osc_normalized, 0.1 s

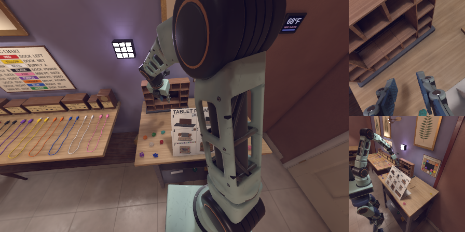R 549 211 242, 43 -11 -90, -25 -97 -1, 36. Base. Camera -2 138 706, 67 2 -74, 3 -100 0

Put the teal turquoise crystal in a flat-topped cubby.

[-0.111, 0.039, -0.126, 0.024, 0.048, -0.166, 0.43, 0.000, 0.000, 0.000]
